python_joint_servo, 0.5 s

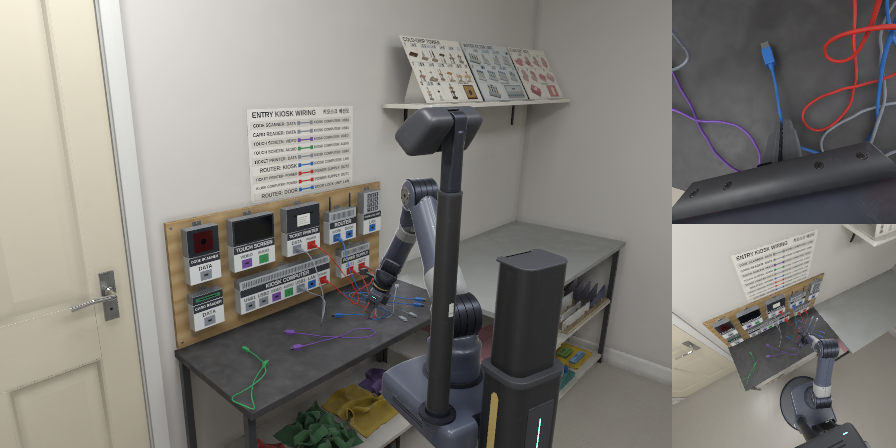R joints 11 44 97 39 29 -86, 535 -19 29, 29 26 -92, 67 -74 0, 2. Torso joints 442. Base. Camera -828 842 820, 85 -46 -27, -48 -88 0
arm.servo_j([0.185, 0.775, 1.701, 0.676, 0.513, -1.494])
arm.gripper.move(0.002)
torso.move(0.442)
base.move(0.000, 0.000, 0.000)

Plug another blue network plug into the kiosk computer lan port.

arm.servo_j([0.271, 0.721, 1.927, 1.236, 0.376, -1.951])
arm.gripper.move(0.000)
